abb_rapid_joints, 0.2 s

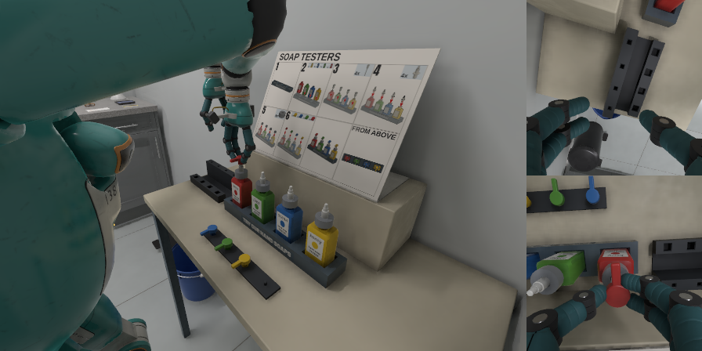R joints 114 23 -91 78 -71 77 153, 448 77 182, 0 0 -100, -20 98 0, 14, tips 0 -15 145, 12 14 146, -12 18 146. L joints 92 76 -73 101 -79 89 -110, 464 289 221, 0 -1 -100, -91 -42 0, 50, tips 0 34 145, 12 -33 146, -12 -33 147. Torso joints 479. Base. Camera 205 -490 427, 43 78 -44, 87 -48 0
T_ROB_R: MoveAbsJ [113.6,22.6,-91.4,77.6,-70.8,76.9,153.0], vmax, fine, tool0;
T_ROB_R: g_MoveTo 14.0;
T_ROB_R: Set_thumb [0.0,-15.0,145.0];
T_ROB_R: Set_index [11.5,13.9,145.9];
T_ROB_R: Set_middle [-11.5,18.3,146.3];
T_ROB_L: MoveAbsJ [91.6,76.1,-72.7,101.4,-79.3,89.3,-109.6], vmax, fine, tool0;
T_ROB_L: g_MoveTo 49.6;
T_ROB_L: Set_thumb [0.0,34.0,145.1];
T_ROB_L: Set_index [11.5,-32.7,146.4];
T_ROB_L: Set_middle [-11.5,-32.8,146.7];
Set_torso [479.4];
Set_base [0.0,0.0,0.0];

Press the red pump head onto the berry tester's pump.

T_ROB_R: MoveAbsJ [113.6,22.6,-91.5,77.5,-70.8,76.8,153.4], vmax, fine, tool0;
T_ROB_R: g_MoveTo 0.5;
T_ROB_R: Set_thumb [0.0,-16.0,145.0];
T_ROB_R: Set_index [11.5,14.9,145.9];
T_ROB_R: Set_middle [-11.5,19.3,146.3];
T_ROB_L: MoveAbsJ [91.5,76.1,-72.7,101.4,-79.3,89.3,-109.7], vmax, fine, tool0;
T_ROB_L: g_MoveTo 50.5;
T_ROB_L: Set_thumb [0.0,34.9,145.1];
T_ROB_L: Set_index [11.5,-32.8,146.3];
T_ROB_L: Set_middle [-11.5,-33.6,146.6];
Set_base [0.1,0.0,0.0];
